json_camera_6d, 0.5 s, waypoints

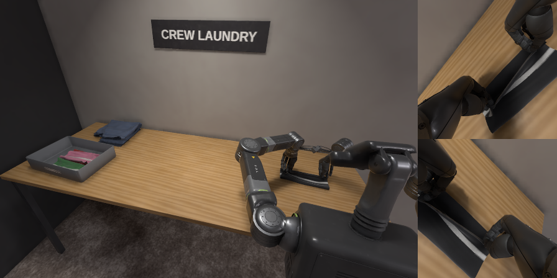R 633 208 1065, -8 98 19, 15 -18 97, 0, tips 14 50 120, 17 56 126, 4 54 124, -13 49 122, -28 51 110. L 463 184 1099, -17 96 22, -46 12 -88, 0, tips 14 -64 115, 21 -47 124, 5 -43 121, -13 -47 122, -27 -49 109. Base. Camera 733, 2 -87 -50
{"right": {"position": [0.633, 0.208, 1.065], "rotation": [-0.986, -0.103, 0.133, 0.150, -0.182, 0.972], "gripper": 0.000, "thumb": [0.014, 0.050, 0.120], "index": [0.017, 0.056, 0.126], "middle": [0.004, 0.054, 0.124], "ring": [-0.013, 0.049, 0.122], "little": [-0.028, 0.051, 0.110]}, "left": {"position": [0.463, 0.184, 1.099], "rotation": [0.872, 0.254, -0.419, -0.459, 0.121, -0.880], "gripper": 0.000, "thumb": [0.014, -0.064, 0.115], "index": [0.021, -0.047, 0.124], "middle": [0.005, -0.043, 0.121], "ring": [-0.013, -0.047, 0.122], "little": [-0.027, -0.049, 0.109]}, "base": [0.000, 0.000, 0.000]}

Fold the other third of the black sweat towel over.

{"right": {"position": [0.639, 0.209, 1.074], "rotation": [-0.984, -0.108, 0.144, 0.166, -0.235, 0.958], "gripper": 0.005, "thumb": [0.015, 0.036, 0.124], "index": [0.021, 0.058, 0.125], "middle": [0.004, 0.058, 0.125], "ring": [-0.013, 0.057, 0.122], "little": [-0.028, 0.059, 0.110]}, "left": {"position": [0.461, 0.186, 1.106], "rotation": [0.878, 0.254, -0.406, -0.456, 0.180, -0.872], "gripper": 0.002, "thumb": [0.015, -0.038, 0.124], "index": [0.021, -0.057, 0.125], "middle": [0.004, -0.056, 0.125], "ring": [-0.013, -0.057, 0.122], "little": [-0.028, -0.058, 0.110]}, "base": [0.000, 0.000, 0.000]}
